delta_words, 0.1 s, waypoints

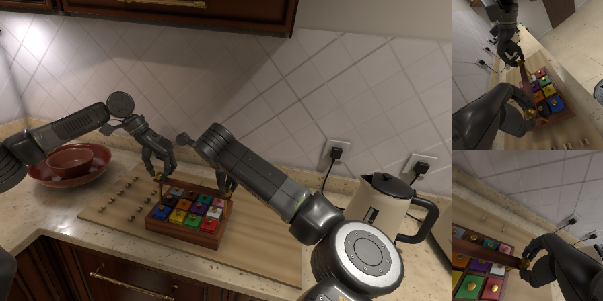R 36 419 519, 0 100 0, 51 0 86, 20, tips 15 30 124, 24 65 125, 6 64 125, -10 42 56, -22 42 51. L -170 420 578, -1 100 -1, -99 0 14, 19, tips 15 -29 124, 25 -62 126, 5 -64 125, -10 -41 56, -22 -41 51. Base. Camera 588, 4 49 87, 100 -8 0

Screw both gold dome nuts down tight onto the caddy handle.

R left 1 ccw 30 open 5t500498500i500503500m500503500r499500499l501499500 L right 0 ccw 29 open 6t501503500i500495500m500497500r500500500l500500500 B499500500
